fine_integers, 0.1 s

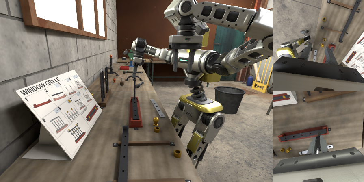R 369 -182 211, 18 -6 -98, -31 -95 0, 12. L 340 260 321, 0 1 -100, 94 -35 0, 46. Base. Camera 729 725 408, -37 -88 -30, -92 38 1
36910,-18177,21139,30539,-4862,2997,1179,34028,25975,32103,-25772,-17923,-96,4594,0,0,0

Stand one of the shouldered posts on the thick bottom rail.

36893,-18165,20695,30552,-4872,3013,49,34046,25979,32081,-25764,-17933,-92,4593,-4,2,0
